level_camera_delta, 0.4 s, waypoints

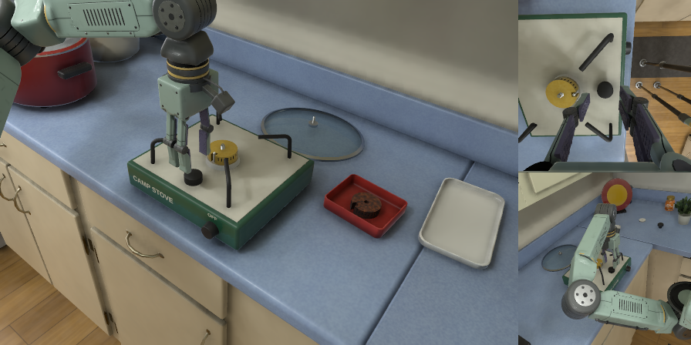R -92 443 610, 0 100 0, -62 0 -79, 48. Base. Camera 575, 4 62 78, 100 -6 0

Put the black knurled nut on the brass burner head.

R501542499500498500500 B500500500
